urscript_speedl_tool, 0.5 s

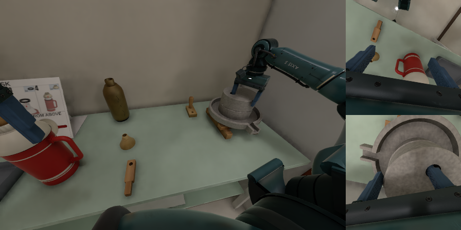R 328 276 472, 0 100 0, -64 0 77, 85. L -271 134 98, 0 100 0, -91 0 -41, 110. Base. Head -24 38. Camera 1258, 0 62 79, 100 0 0

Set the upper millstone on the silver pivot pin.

speedl(in_tool([0.000, 0.000, 0.016, 0.00, 0.01, 0.01]), a=5) # right
rq_move(22) # right
speedl(in_tool([0.000, 0.000, 0.000, 0.00, 0.00, 0.00]), a=5) # left
rq_move(0) # left
set_base([0.000, 0.000, 0.000])
set_head([0.00, 0.00])
